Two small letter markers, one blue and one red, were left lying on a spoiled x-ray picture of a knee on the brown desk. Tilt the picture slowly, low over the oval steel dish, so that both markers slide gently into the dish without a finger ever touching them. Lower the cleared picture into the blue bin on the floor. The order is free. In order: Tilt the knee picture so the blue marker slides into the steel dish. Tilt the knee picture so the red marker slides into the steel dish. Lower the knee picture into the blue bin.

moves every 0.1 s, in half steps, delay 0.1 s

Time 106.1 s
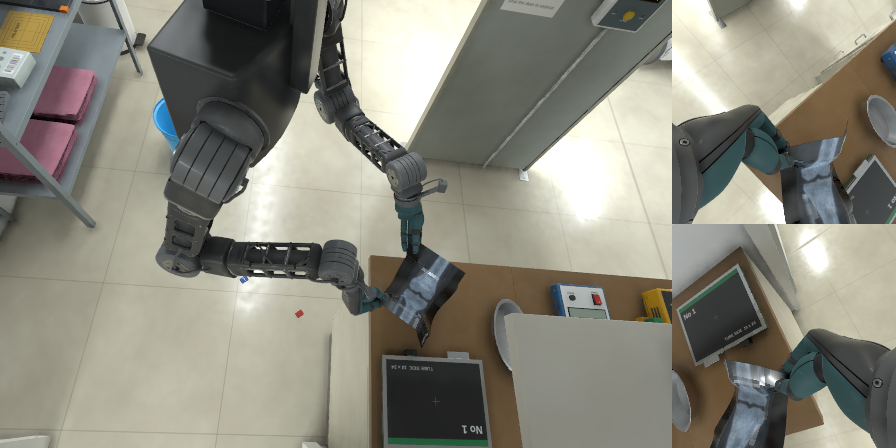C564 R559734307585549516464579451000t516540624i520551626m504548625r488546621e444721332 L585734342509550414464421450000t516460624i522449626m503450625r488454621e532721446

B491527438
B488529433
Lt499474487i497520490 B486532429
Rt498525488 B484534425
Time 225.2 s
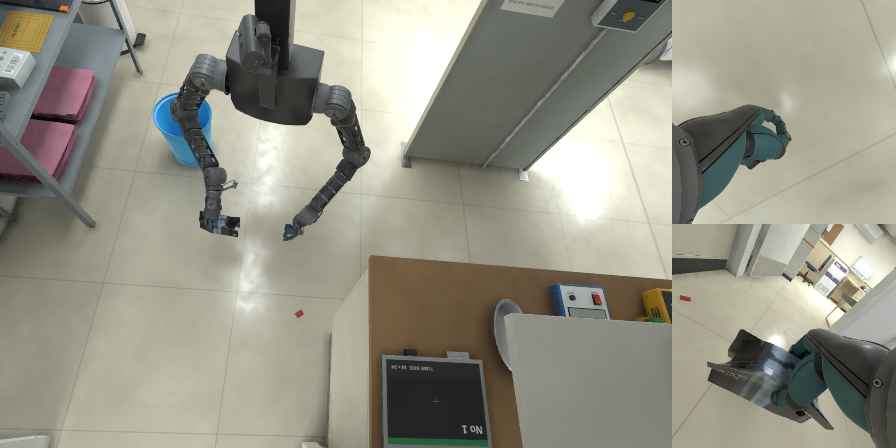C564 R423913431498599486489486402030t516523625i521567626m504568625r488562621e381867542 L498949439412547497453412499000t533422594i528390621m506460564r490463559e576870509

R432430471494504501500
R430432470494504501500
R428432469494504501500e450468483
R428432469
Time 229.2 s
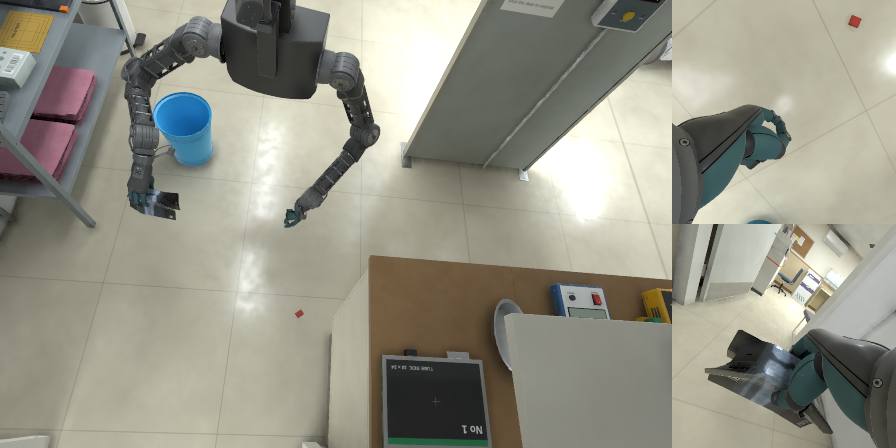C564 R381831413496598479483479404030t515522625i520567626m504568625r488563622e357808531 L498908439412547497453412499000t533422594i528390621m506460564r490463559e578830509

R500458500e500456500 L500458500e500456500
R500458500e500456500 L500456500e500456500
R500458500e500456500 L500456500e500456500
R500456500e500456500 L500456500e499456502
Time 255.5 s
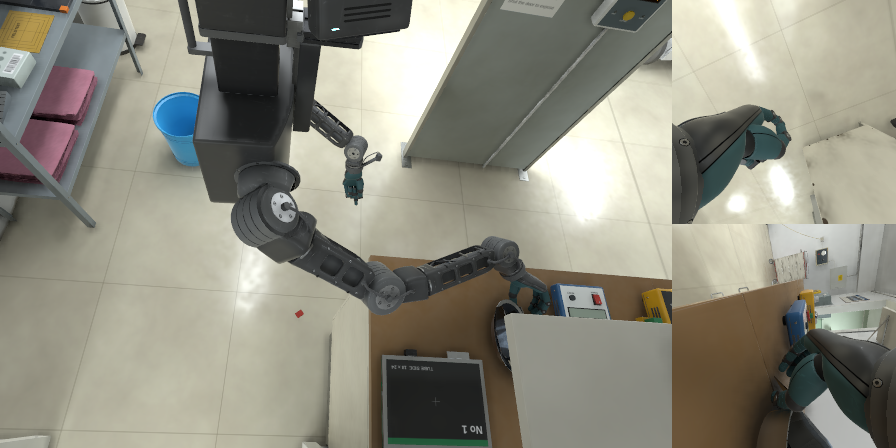C564 R673761312515570430599491511032t515523624i521570625m504570625r487571622e557721312 L569830425519547414510412454000t533422594i528390621m506460564r490463559e486751490

hold
hold
hold
R498498499t500507500i500496500m500495500r500495500
R500496497
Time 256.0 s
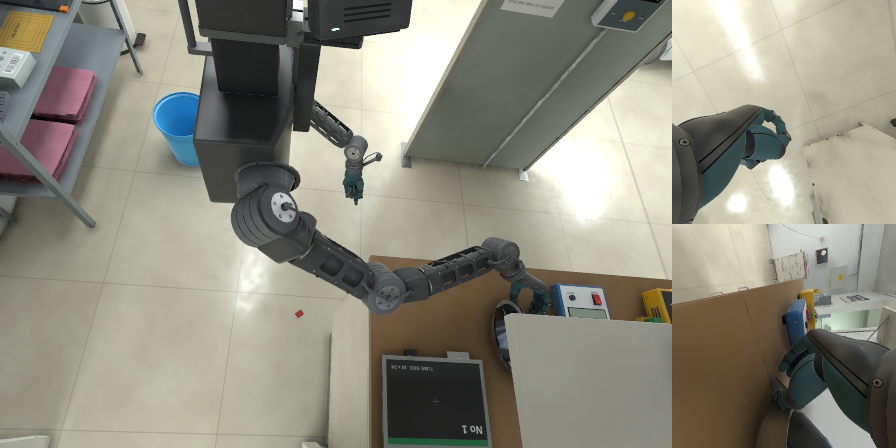C564 R673760312515570430599491511031t515524625i521570625m504569625r487570622e557721312 L569830425519547414510412454000t533422594i528390621m506460564r490463559e486751490

R501496496t500507499i500496500m500495500r500495500
R501496496t500506499i500496500m500495500r500495500
R501496496t500505500i500496500m500495500r500495500
Rt500503500i500496500m500495500r500495500
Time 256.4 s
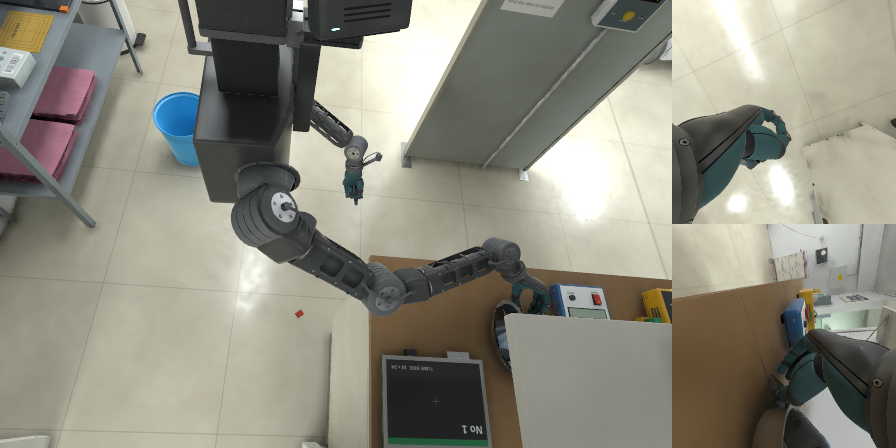C564 R673760311514570430599491511016t515533624i521564625m504563625r487563622e557721311 L569830425519547414510412454000t533422594i528390621m506460564r490463559e486751490

R500498497t500503500i500495500m500495500r500495500
R500498497t500504500i500495500m500495500r500495500
Rt500504500i500495500m500495500r500495500
Rt500504500i500495500m500495500r500495500
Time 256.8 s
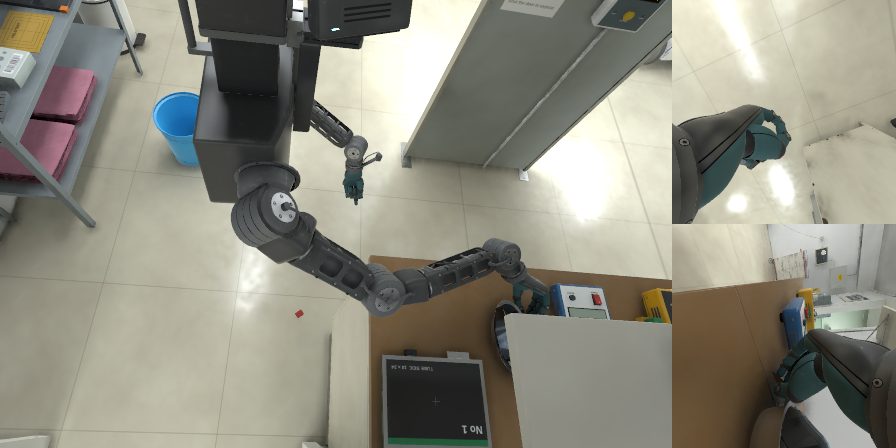C564 R673759311514570430599491511008t515536624i521559625m504557625r487558622e557721311 L569830425519547414510412454000t533422594i528390621m506460564r490463559e486751490

Rt500504500i500495500m500495500r500495500
Rt500504500i500495500m500495500r500495500
Rt500505500i500494500
Rt500504498i500497499m500499499r500495500
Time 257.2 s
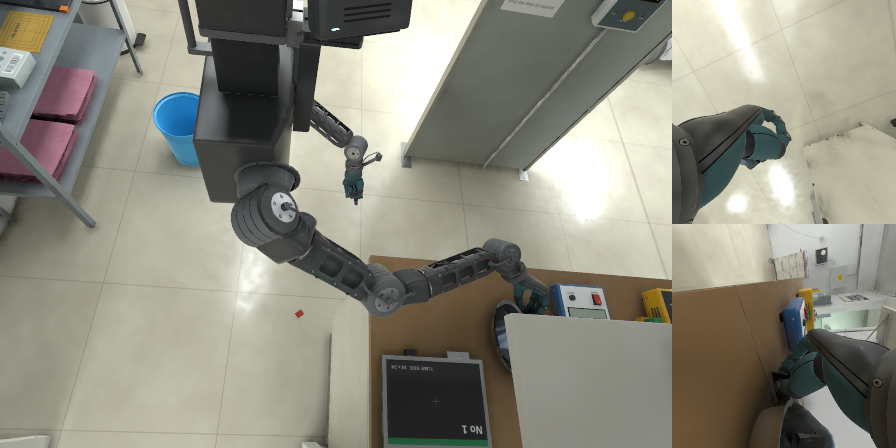C564 R673759311515570430599491511000t515539625i521555626m504552626r487552622e557721311 L569830425519547414510412454000t533422594i528390621m506460564r490463559e486751490

Rt501512495i500494497m500498498
Rt502520491i499489494m500495497
Rt502521491m500495497
Rt502520492i499488494m501493497r501496498
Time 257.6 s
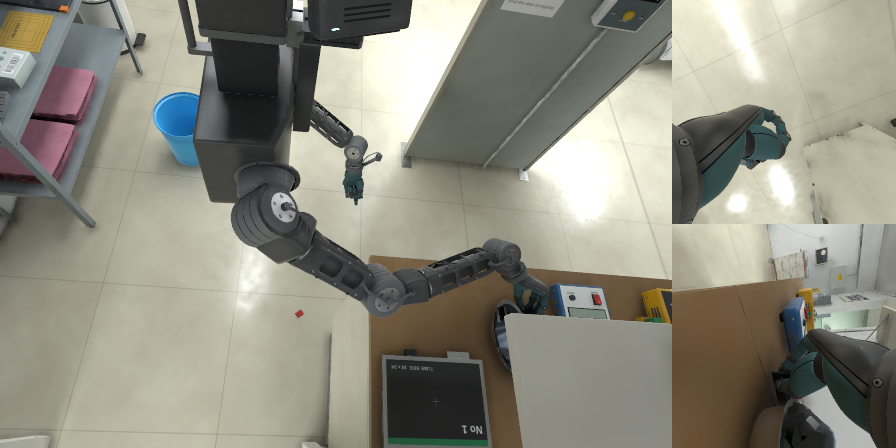C564 R673759311515570430599491511000t516542623i521554625m504551625r487549622e557721311 L569830425519547414510412454000t533422594i528390621m506460564r490463559e486751490

Rr501495498
R500496500i499486494
R500492500t501519492m500494497r501497499
R497486500
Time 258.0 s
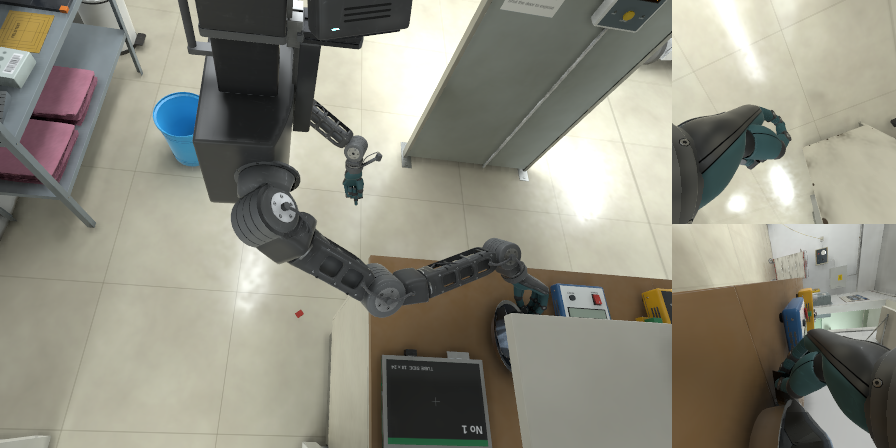C564 R673759311515570430599491511000t516542624i520554625m505550625r487546621e557721311 L569830425519547414510412454000t533422594i528390621m506460564r490463559e486751490

R496480499
R496472499e502492484
R496466499
R496460499
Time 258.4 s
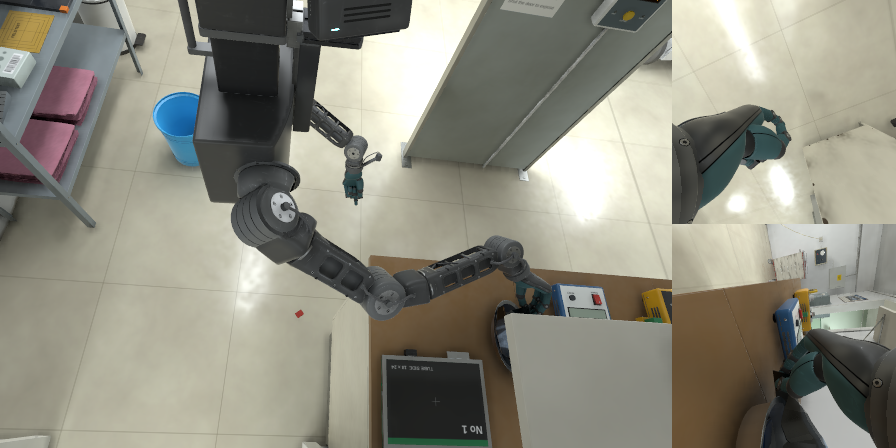C564 R672753311515570430599490511000t516542624i519554625m504550625r488546621e557720308 L569830425519547414510412454000t533422594i528390621m506460564r490463559e486751490

R494458501
R496456499
R496454499
R496454499
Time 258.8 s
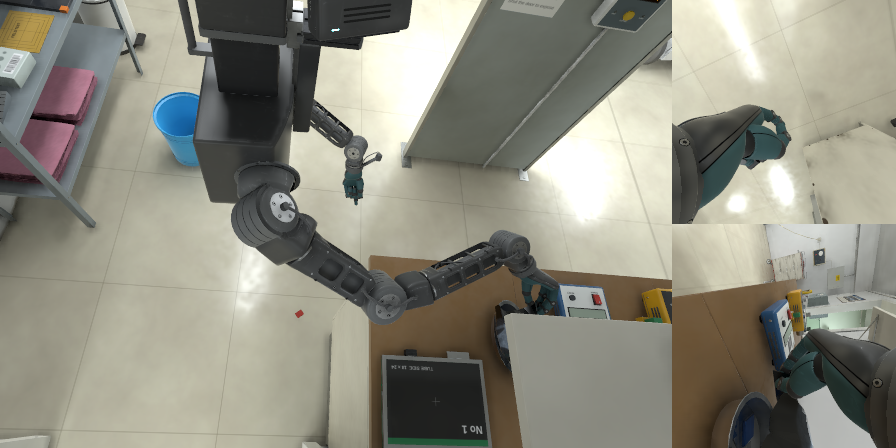C564 R671746311515570430599490511000t516542624i519554625m504550625r488546621e557719306 L569830425519547414510412454000t533422594i528390621m506460564r490463559e486751490

R494454501
R494456501
R496456499
R496460499
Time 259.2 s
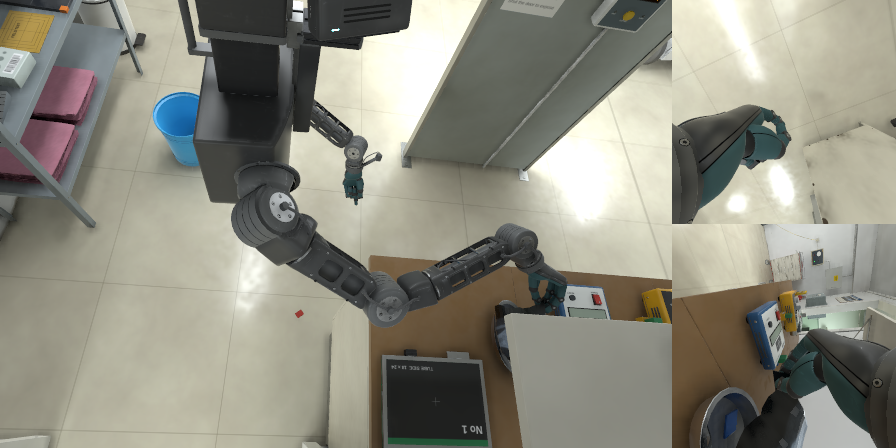C564 R670736311515570430599490511000t516542624i519554625m504550625r488546621e558717304 L569830425519547414510412454000t533422594i528390621m506460564r490463559e486751490

R496466499t500519492r500499499
R497476500
R497484500
hold
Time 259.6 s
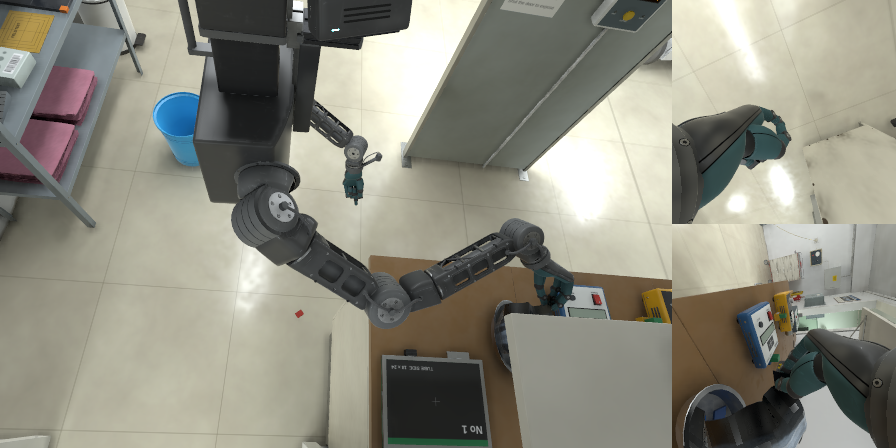C564 R670730310515570430599490511000t516542624i519554625m504550625r488547621e558715303 L569830425519547414510412454000t533422594i528390621m506460564r490463559e486751490

hold
R500500500
hold
hold
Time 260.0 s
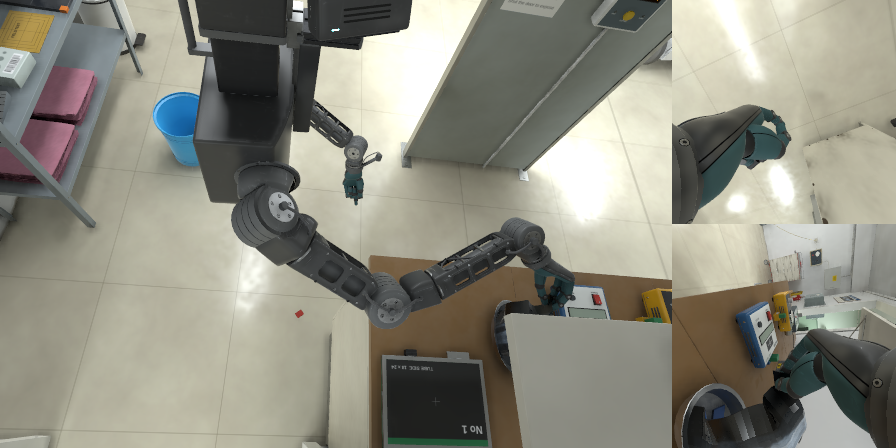C564 R669729311515570430599490511000t516542624i519554625m504550625r488547621e558715303 L569830425519547414510412454000t533422594i528390621m506460564r490463559e486751490

R500496500
R500492500
R500484500t499518492r500499500
R497476500
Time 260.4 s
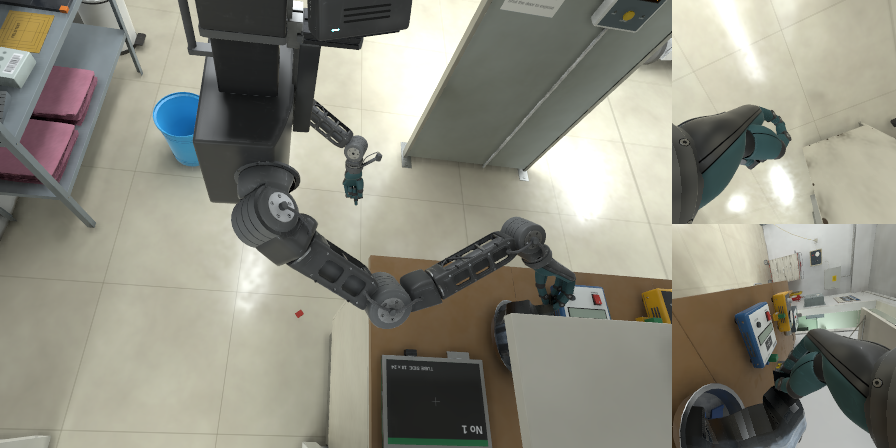C564 R669728311514570430599491511000t516542624i519554625m504550625r488547621e558714303 L569830425519547414510412454000t533422594i528390621m506460564r490463559e486751490

R497464500
R497454500
R498448499
R497446498
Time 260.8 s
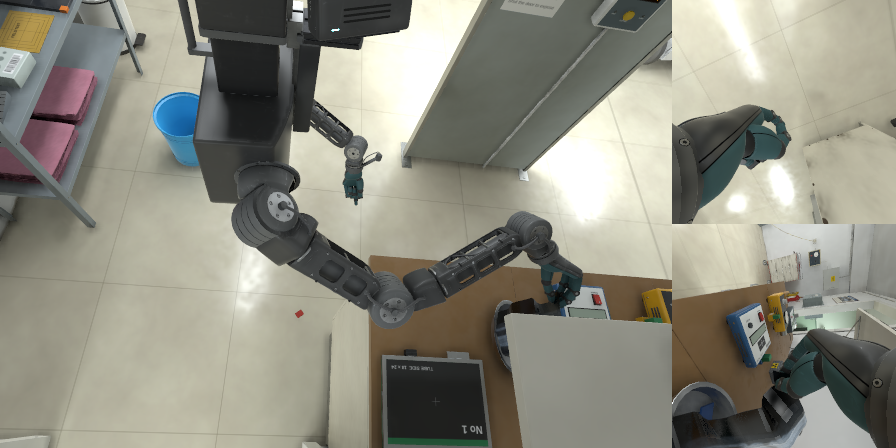C564 R669719311515570430599490511000t515542624i519554625m504550625r487547622e560711303 L569830425519547414510412454000t533422594i528390621m506460564r490463559e486751490

R496444499
R496444499e509472494
R497444500
R496444499
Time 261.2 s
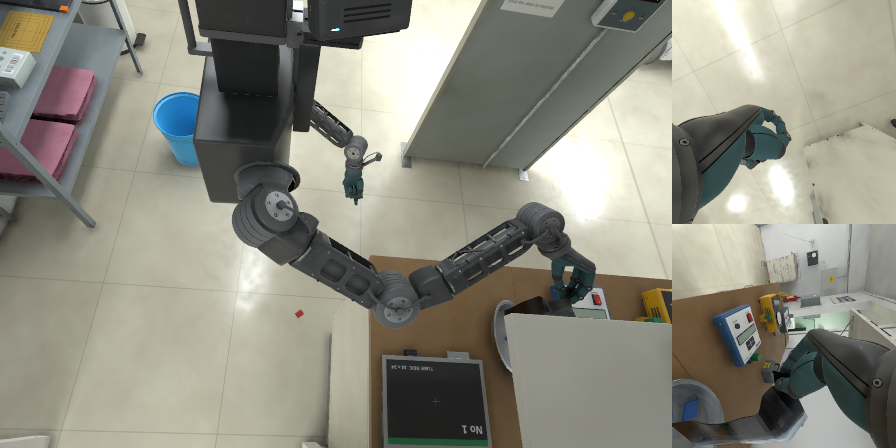C564 R668708310515570430599490511000t515542624i519554625m504550625r487547622e562706302 L569830425519547414510412454000t533422594i528390621m506460564r490463559e486751490

R497444500
R497446500
R497448500
R496456499
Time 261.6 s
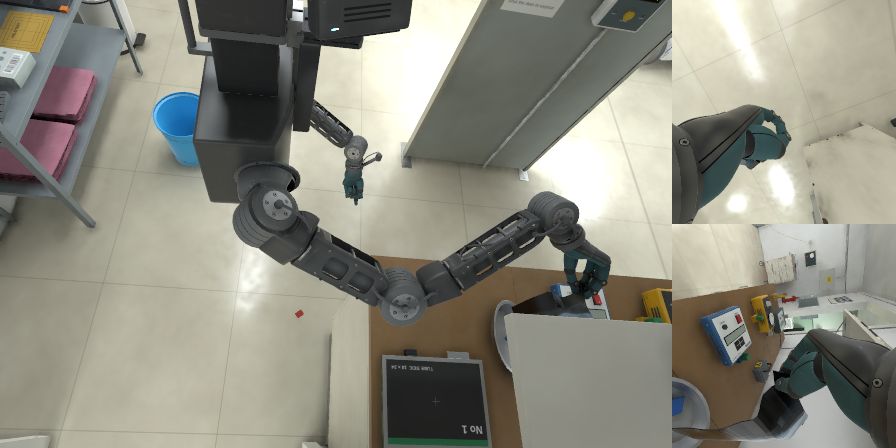C564 R667697310514570430599490511000t515542624i519554625m504550625r487547622e564702303 L569830425519547414510412454000t533422594i528390621m506460564r490463559e486751490

R497468500
R500482500
R500492500
hold
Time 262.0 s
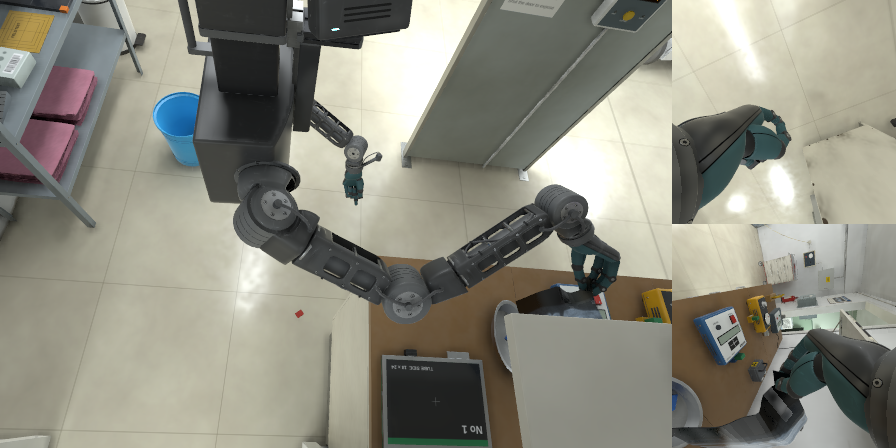C564 R667692310514570430599490511000t515542624i519554625m504550625r487547622e565699304 L569830425519547414510412454000t533422594i528390621m506460564r490463559e486751490

hold
hold
R495502504500496500500 L500498503
R487504510500494500500 L499498504
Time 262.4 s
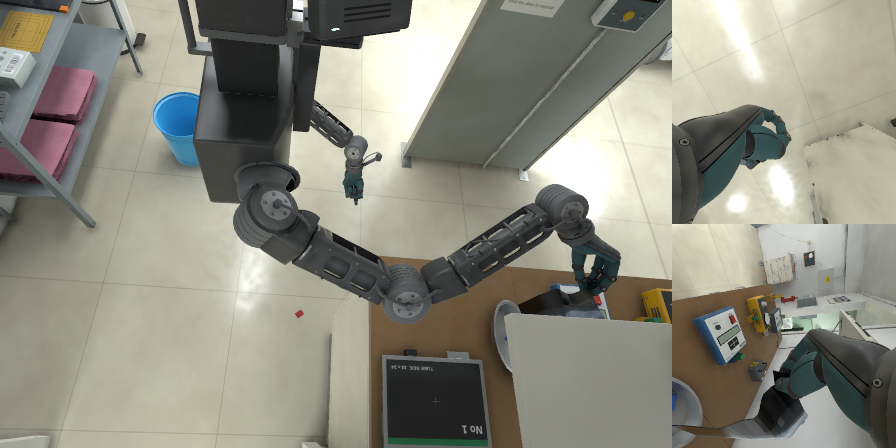C564 R667692310514570430599490511000t515542624i519554625m504550625r487547622e565699304 L569830425519547414510412454000t533422594i528390621m506460564r490463559e486751490

R476510519500490500500 L498496509500498500500
R467514528500484500500 L499492512
R454520538500478500500t498518493i501485494m500495498 L500488517500498500500
R444522545500474500500 L498488519500496500500
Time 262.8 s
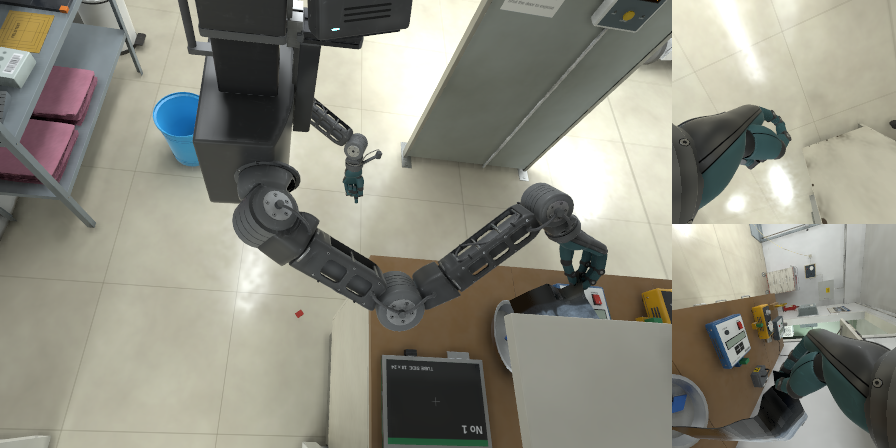C564 R662694315521570431597490520000t515542624i519554625m504550625r487547622e562703300 L569829427520547414510412454000t533422594i528390621m506460564r490463559e485750491

R438526549502472501500 L498488523
R436526549500472503500t498519492i498489495 L498486523500496500500
R436526552500472500500 L500484523
R436526552500472500500 L499484522500496500500
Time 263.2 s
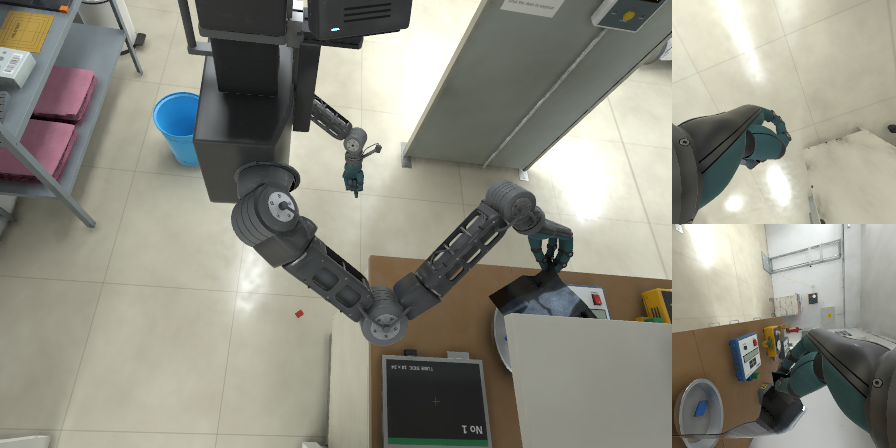C564 R650699326534570437592490539000t515541624i521553625m503550625r487548622e556711294 L569826432522547415511412454000t533422594i528390621m506460564r490463559e483749494

R437526550500472500500e467522470 L498486523
R437524550502472501500i500487494 L498486523500496500500
R438524549502470501500 L500486523
R437526550499470502500 L498488523499496502500
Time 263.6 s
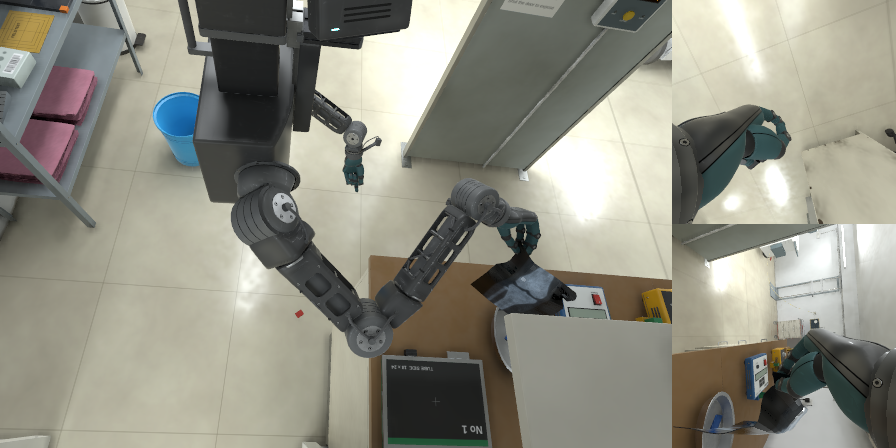C564 R637704337547570446582490557000t515542624i521553625m503551625r487548622e548716288 L569823436524547415512412455000t533422594i528390621m506460564r490463559e481747497

R438526549499472502500i498489495 L499486522
R442524547502474501500 L500486520500496500500
R450520540502476501500 L501488518
R460516533500480500500 L498492516500498500500
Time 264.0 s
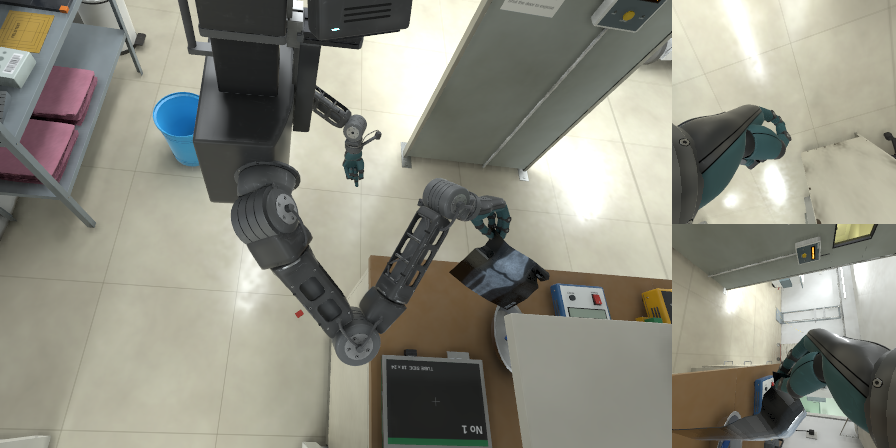C564 R625709347556570456569490572000t515542624i521554625m503551625r487548622e542720285 L569820441526547416514412455000t533422594i528390621m506460564r490463559e480745500

R473512522500486500500t499518492i499487495 L500494510500498500500
R483508512 L500496507
R491502506500496500500
hold
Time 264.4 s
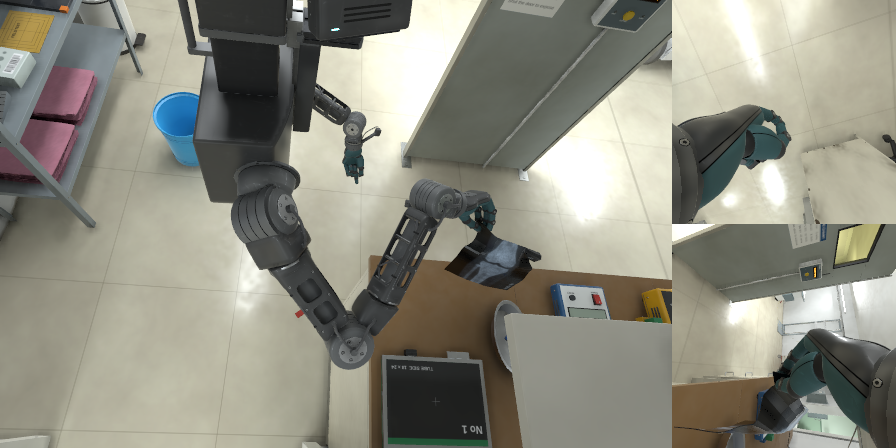C564 R620711352560570461562490578000t515542624i520554625m503551625r487548622e539722283 L568819443527547416514412455000t533422594i528390621m506460564r490463559e479743502

hold
hold
B500501498
B500502490
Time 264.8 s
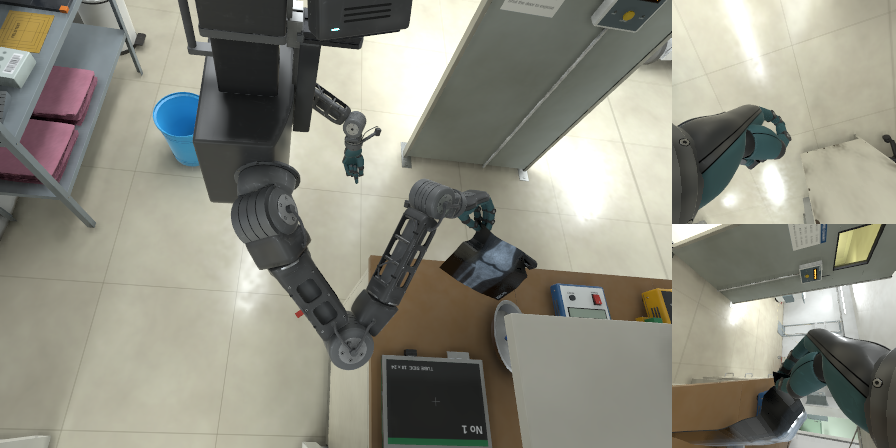C564 R620711352560570461562490578000t515542624i520554625m503551625r487548622e539722283 L568819443527547416514412455000t533422594i528390621m506460564r490463559e479743502

B500504479
B500507467
B500510456
B500513446
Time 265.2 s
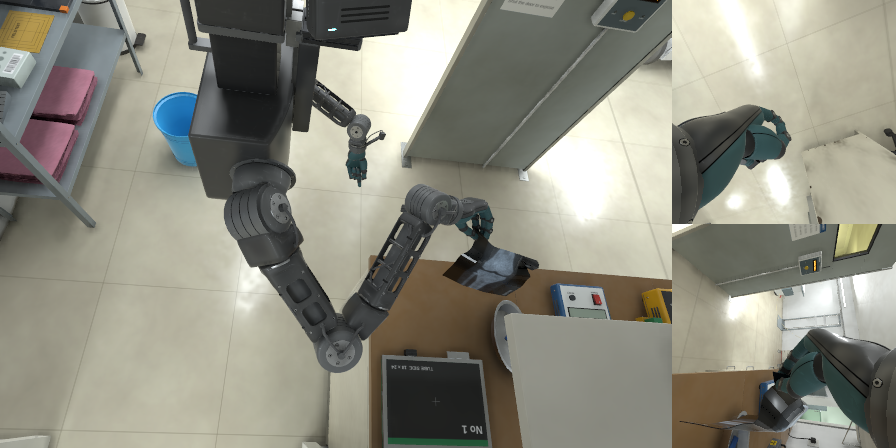C564 R616711342557570456568490572000t515542624i520554625m503551625r487548622e529722281 L572819438520547414510412454000t533422594i528390621m506460564r490463559e488743504

B500515437
B499516430
B498517424
R500502500 B497518420
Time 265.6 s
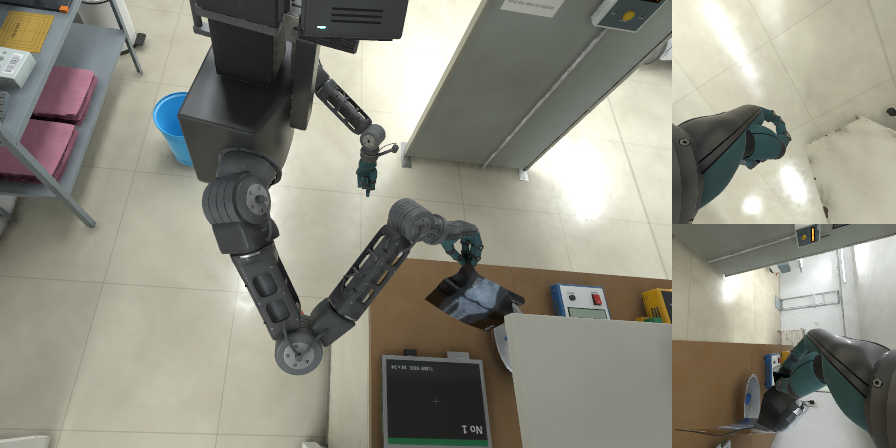C564 R603711324547570446581490558000t515542624i520554625m503551625r487548622e506722280 L579819425502547412501412453000t533422594i528390621m506460564r490463559e509743507

B495519417
B494519416
B494519417
B493518420
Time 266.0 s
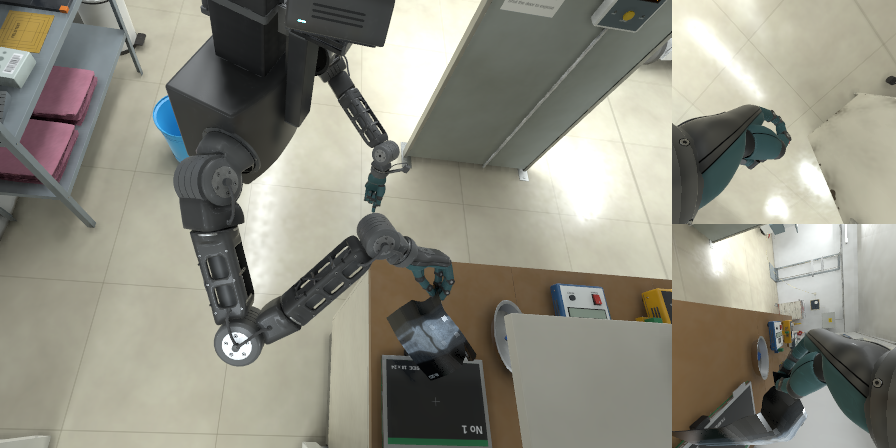C564 R581712305533570436592490537000t515542624i520554625m503551625r487548622e476722285 L581819409481547414490412454000t533422594i528390621m506460564r490463559e533744505

B492516424
B491514429
B492512436
B493510445
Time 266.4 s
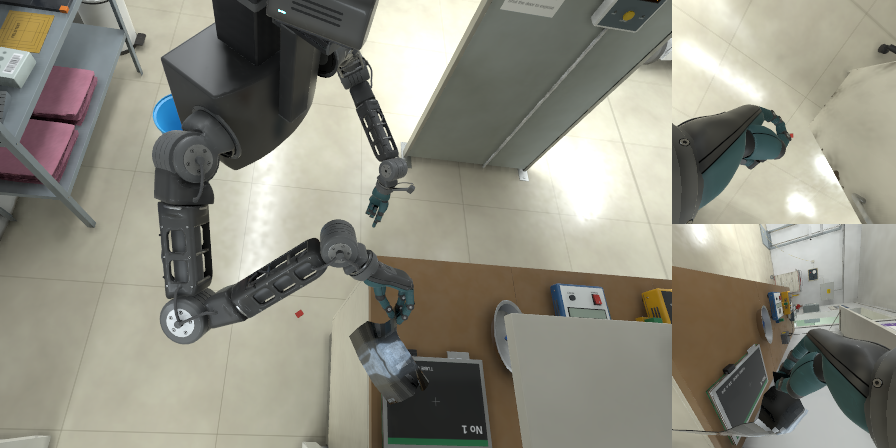C564 R557712293519570431598490517000t515542624i520554625m503551625r487548622e451722296 L579819396464547419481412457000t533422594i528390621m506460564r490463559e552744499

B494507455
B495505465
B497504476
B498502488
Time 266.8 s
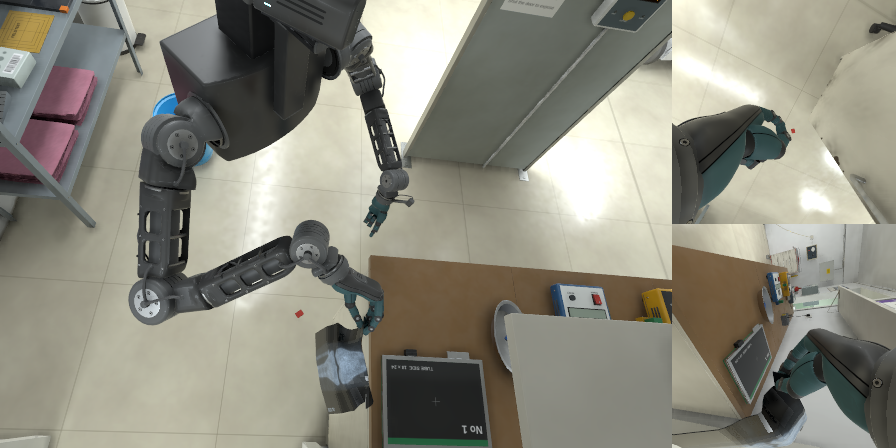C564 R544712289512570429599490507000t515542624i520554625m503551625r487548622e438722303 L576819388456547424476412459000t533422594i528390621m506460564r490463559e560744494

hold
hold
Rt500518493r501497498
hold
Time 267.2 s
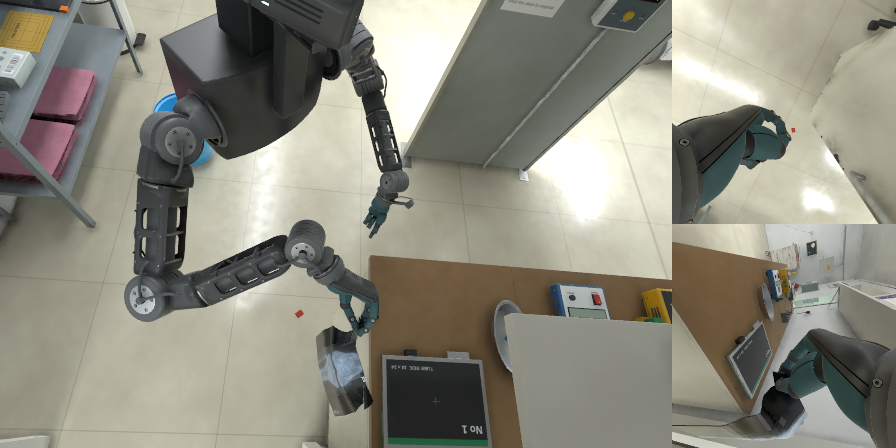C564 R543711289511570429599490506000t515542624i520554625m503551625r487547622e437722303 L576819388455547424476412459000t533422594i528390621m506460564r490463559e560743494

hold
R499510502499502502500
R496522505498504506500m501495497r500499499
R493546512494508511500
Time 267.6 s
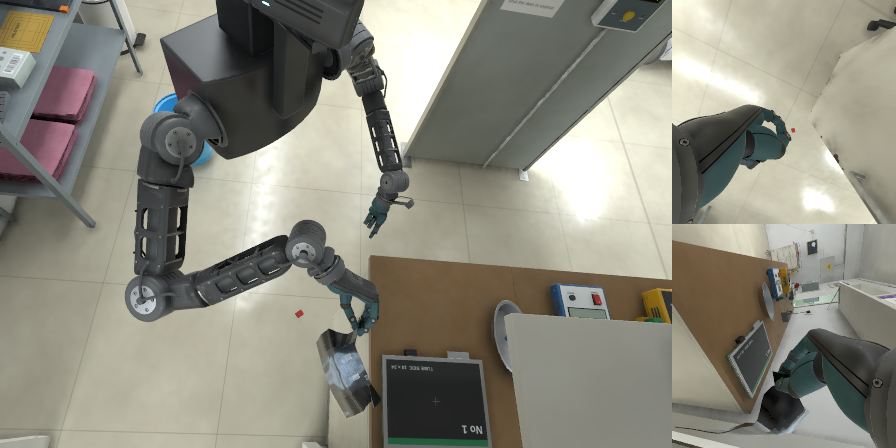C564 R543713289510569429599491505000t515542624i520554625m503550625r488547621e437722303 L576819388455547424476412460000t533422594i528390621m506460564r490463559e560743494

R488564519492512514500
R484582525490516517500
R477590530487516518500
R472594537485516514500
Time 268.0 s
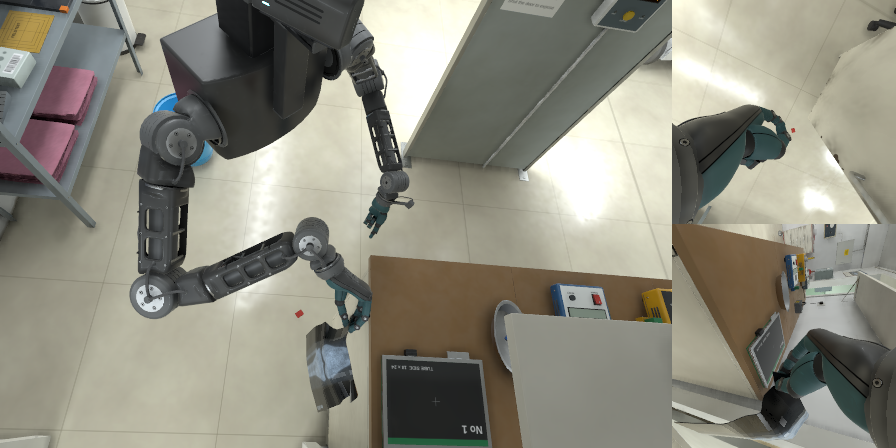C564 R539729294494564424600503495000t515542624i520554625m504551625r487548621e437728307 L576819388455547424476412459000t533422594i528390621m506460564r490463559e560743494

R470592543483514512500
R470590550483510510500
R470586553482508504500
R468584556483502500500
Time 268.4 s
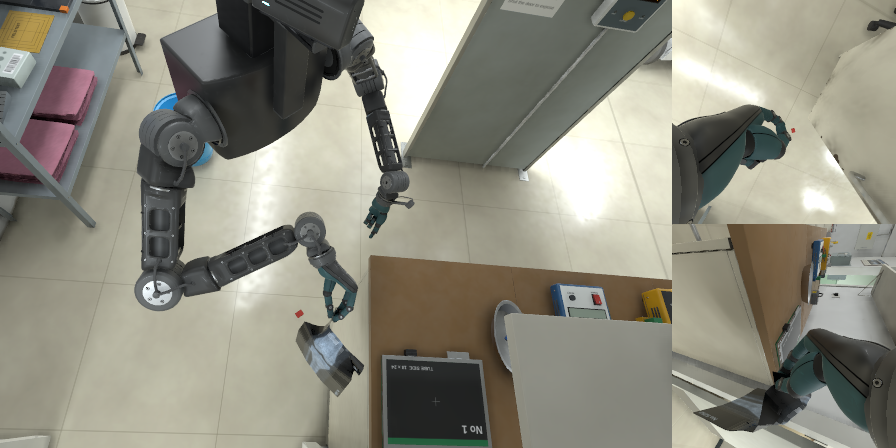C564 R533747303484554417599508486000t515542624i520554625m504551625r487548621e434735314 L576819388455547424476412459000t533422594i528390621m506460564r490463559e560743494

R467580560485498496500
R469578564488492493500e462516527
R472576567489488492500e462512524
R474572568493482490500e462508521
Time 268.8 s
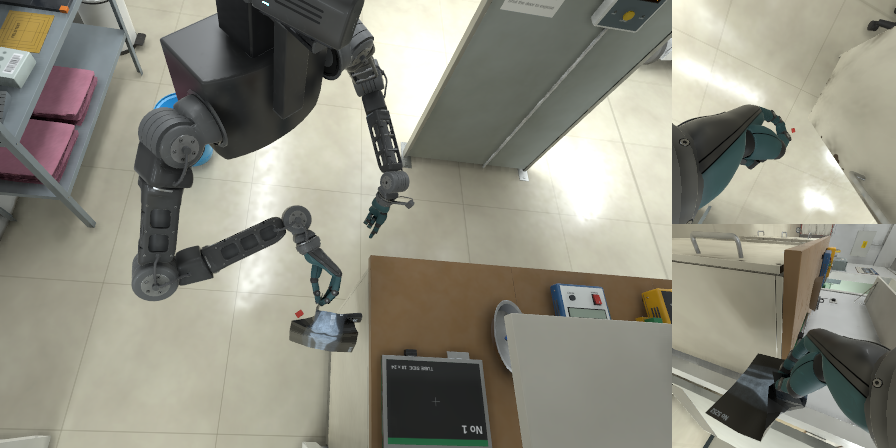C564 R527763316490546412600503491000t515542624i520554625m504551625r487548621e427739320 L576819388455547424476412459000t533422594i528390621m506460564r490463559e560743494

R474572571498478489500e460506520
R476570572503474490500i500486494r500499500e459500514
R477570570506472492500e463494512
R476570569509470494500e464492508
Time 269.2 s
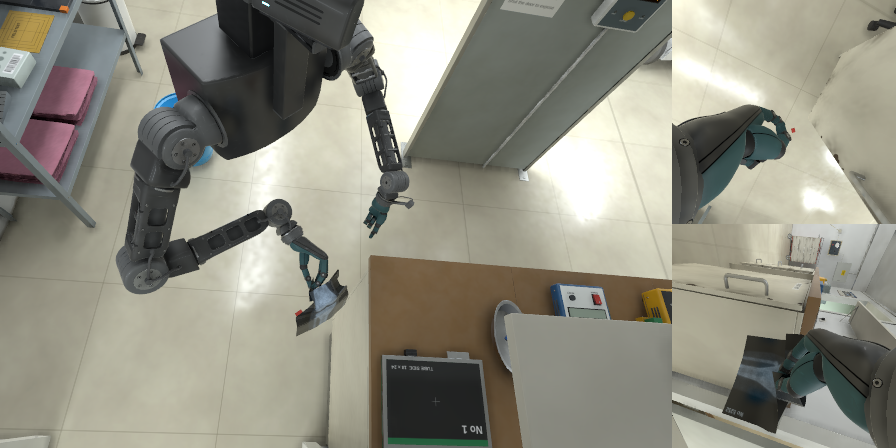C564 R523777331509546412600496508000t515542624i521553625m504551625r487548622e419739323 L576819388455547424476412459000t533422594i528390621m506460564r490463559e560744494

R474570568514470495500i499488495e466490505
R471570568517470498500e470488503
R470566567517470500500e476486499
R466568565519468504500
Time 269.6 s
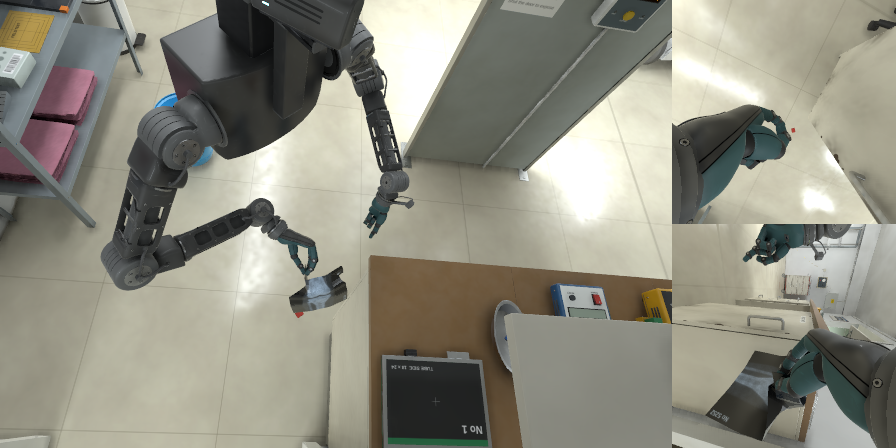C564 R518792346528555421596492528000t515542624i521553625m504551625r487548622e413737324 L576819388455547424476412459000t533422594i528390621m506460564r490463559e560743494

R463566562521470506500
R464558555522474507500
R468550546520478507500
R476536532515484506500
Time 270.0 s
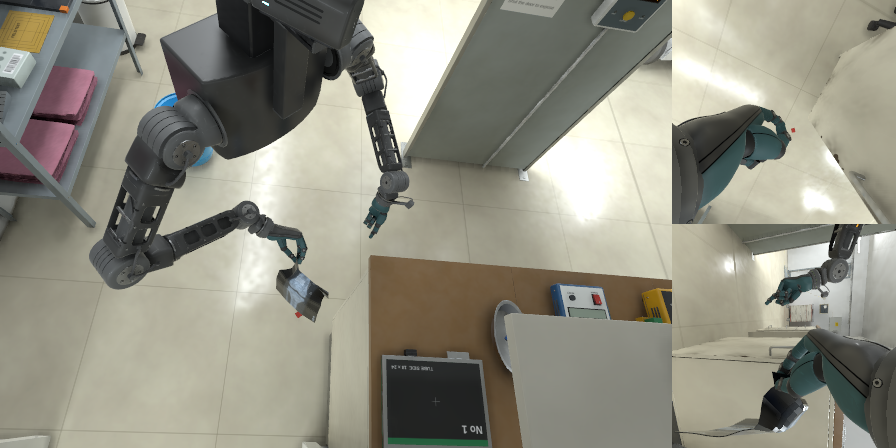C564 R512803357538565435590491544000t515542624i521553625m504551625r487548622e409735324 L576819388455547424476412459000t533422594i528390621m506460564r490463559e560743494

R483522520509490504500
R491510508
R498504503
hold
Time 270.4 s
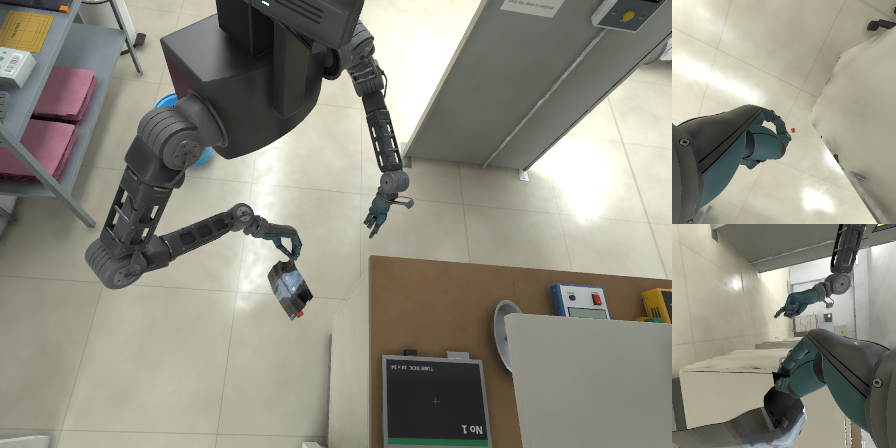C564 R509808361541570441587490549000t515542624i521553625m504551625r487548622e408734324 L576819388455547424476412459000t533422594i528390621m506460564r490463559e560743494

hold
hold
R500504500 L500504500
R500514500e504512495 L500514500e500514500
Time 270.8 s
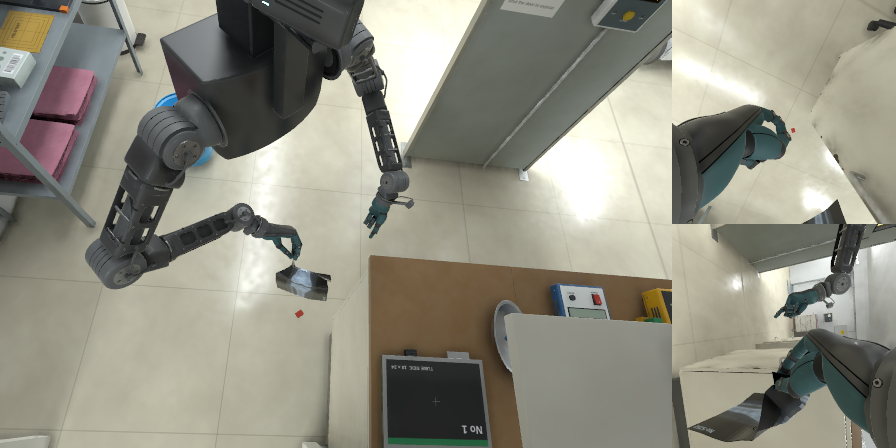C564 R509808361541570441587491549000t515542624i521553625m504551625r487548622e408734324 L576819388455547424476412459000t533422594i528390621m506460564r490463559e560743494

R500524500t501518492r501497499e504526495 L500524500e500526500
R501534498e500536497 L500534500e502538501
R500542500e500542500 L500542500e500542500
R500552500e502546501 L500552500e500546497
